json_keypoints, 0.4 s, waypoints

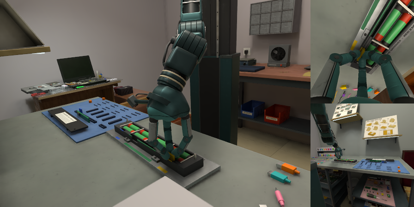R 576 222 899, 0 0 -100, -96 27 0, 4, tips 0 -14 153, 7 4 152, -8 4 151. Base. Camera 943 507 1161, -72 -63 -29, -64 77 -8
{"arm": {"points": [576.2, 222.0, 1019.0, 587.9, 219.2, 899.0, 564.9, 225.6, 899.0], "thumb": [0.0, -13.5, 152.7], "index": [7.1, 4.1, 151.7], "middle": [-7.8, 4.5, 151.2]}, "base": [0.0, 0.0, 0.000]}

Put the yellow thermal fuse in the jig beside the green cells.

{"arm": {"points": [576.1, 222.0, 1019.2, 590.8, 218.4, 899.2, 561.7, 226.5, 899.2], "thumb": [0.0, -17.0, 153.0], "index": [10.8, 5.5, 151.7], "middle": [-11.4, 5.8, 151.3]}}
